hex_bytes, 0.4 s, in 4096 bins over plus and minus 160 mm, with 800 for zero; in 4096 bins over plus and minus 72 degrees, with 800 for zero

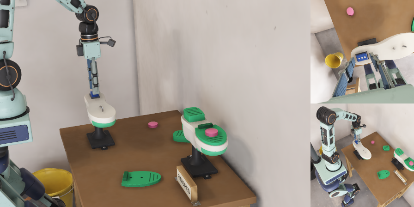R -266 664 1866, 0 100 -1, 29 -1 -96, 56. Camera 876, -2 37 93, 100 5 0

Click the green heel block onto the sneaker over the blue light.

B5E9A282E8018017F17C9
